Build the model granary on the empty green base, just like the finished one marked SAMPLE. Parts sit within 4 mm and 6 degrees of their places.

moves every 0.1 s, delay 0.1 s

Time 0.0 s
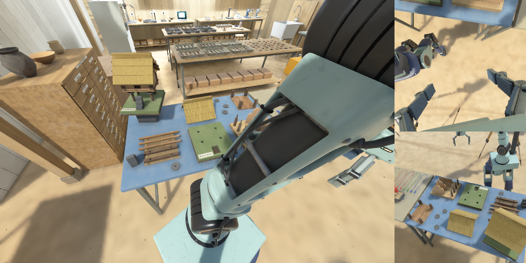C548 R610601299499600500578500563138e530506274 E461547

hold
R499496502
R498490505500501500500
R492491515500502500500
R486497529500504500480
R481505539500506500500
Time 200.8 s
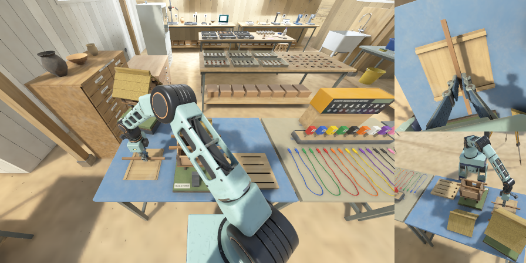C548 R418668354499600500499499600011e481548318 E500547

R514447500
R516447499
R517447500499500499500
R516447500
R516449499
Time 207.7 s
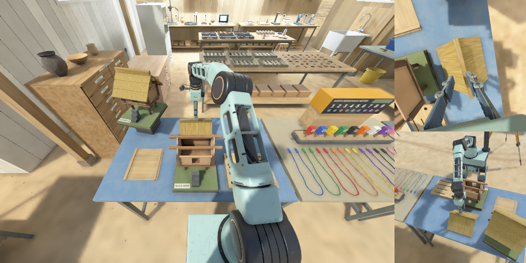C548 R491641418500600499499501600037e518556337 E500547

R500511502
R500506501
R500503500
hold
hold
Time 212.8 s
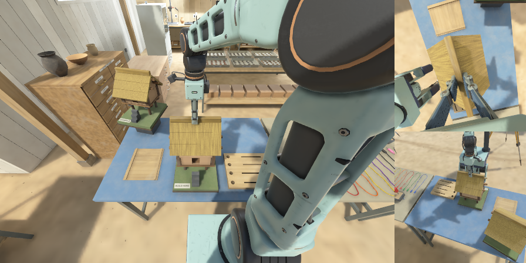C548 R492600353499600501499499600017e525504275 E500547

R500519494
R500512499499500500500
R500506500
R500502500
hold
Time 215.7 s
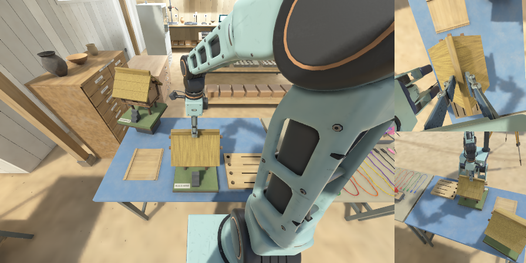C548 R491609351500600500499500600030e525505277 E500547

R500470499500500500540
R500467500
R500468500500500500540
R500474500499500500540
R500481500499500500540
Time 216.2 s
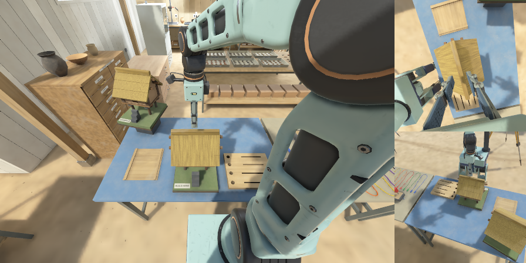C548 R491592351499600500499500600051e525503272 E500547

R500490500500500500539
hold
hold
hold
hold
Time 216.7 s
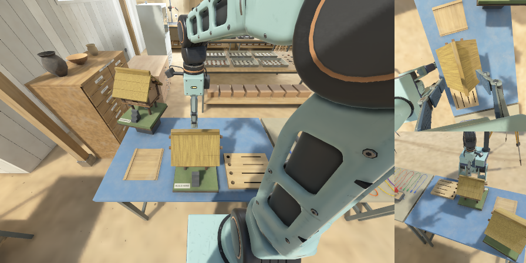C548 R492590351499600500499500600090e525503271 E500547

hold
hold
hold
hold
hold
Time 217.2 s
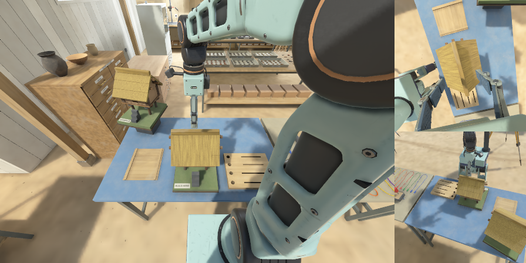C548 R491590351499600500499500600090e525503271 E500547

hold
hold
hold
hold
hold
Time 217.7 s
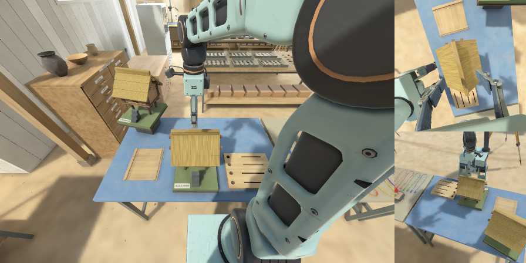C548 R491590351499600500499500600090e525503271 E500547

done
